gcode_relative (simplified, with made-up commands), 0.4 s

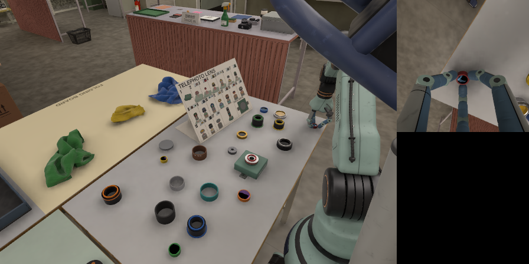R 164 -536 19, 0 0 -100, 100 8 0, 24, tips 0 -21 146, 17 10 146, -17 10 146. Base. Camera 38 500 701, 49 -62 -62, -80 -60 -4

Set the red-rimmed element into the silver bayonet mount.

G91 G1 X2.2 Y8.2 Z8.9 A0.0 B0.0 C2.0 S6.3
M100 (thumb) 0.0 7.5 -2.7
M100 (index) -8.7 -5.2 -3.3
M100 (middle) 8.4 -4.9 -3.3
